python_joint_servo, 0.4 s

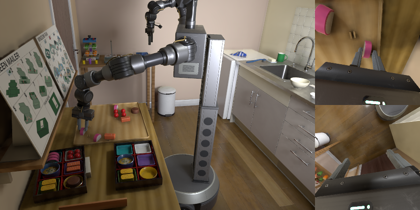R joints -9 127 12 122 -69 30 135, 365 -483 348, 0 0 -100, 0 100 0, 110. L joints 85 43 -112 65 -57 4 26, 619 452 38, 15 0 -99, 99 2 15, 29. Torso joints 819. Base. Camera 79 1567 753, 9 -90 -43, -99 -11 2
right.servo_j([-0.149, 2.211, 0.206, 2.137, -1.211, 0.532, 2.354])
right.gripper.move(0.110)
left.servo_j([1.478, 0.746, -1.963, 1.132, -0.989, 0.062, 0.457])
left.gripper.move(0.029)
torso.move(0.819)
base.move(0.000, 0.000, 0.000)

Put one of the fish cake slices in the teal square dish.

left.servo_j([1.478, 0.747, -1.963, 1.132, -0.988, 0.061, 0.455])
left.gripper.move(0.025)
